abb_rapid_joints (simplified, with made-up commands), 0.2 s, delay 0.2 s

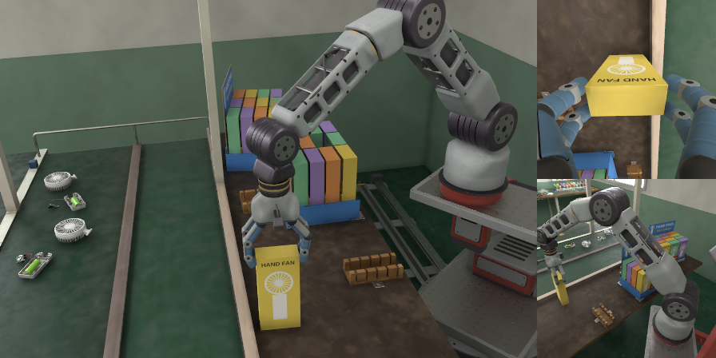R joints 11 40 83 0 57 29, 919 -127 187, 0 0 -100, 76 -65 0, 85, tips 18 -50 147, 18 51 147, -18 51 147, -18 -50 146. Torso joints 381. Base. Camera 1546 492 834, -62 -63 -47, -70 72 -4
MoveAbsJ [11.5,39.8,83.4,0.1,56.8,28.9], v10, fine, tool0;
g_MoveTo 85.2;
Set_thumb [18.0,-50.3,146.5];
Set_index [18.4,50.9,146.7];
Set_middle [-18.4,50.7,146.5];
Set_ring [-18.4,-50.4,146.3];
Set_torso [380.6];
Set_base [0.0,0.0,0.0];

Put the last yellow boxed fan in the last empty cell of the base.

MoveAbsJ [11.6,39.6,83.4,0.1,57.0,28.8], v10, fine, tool0;
g_MoveTo 66.0;
Set_thumb [18.0,-36.3,145.5];
Set_index [18.4,27.3,144.7];
Set_middle [-18.4,27.2,144.6];
Set_ring [-18.4,-26.4,144.3];
Set_base [-0.1,-0.1,0.0];
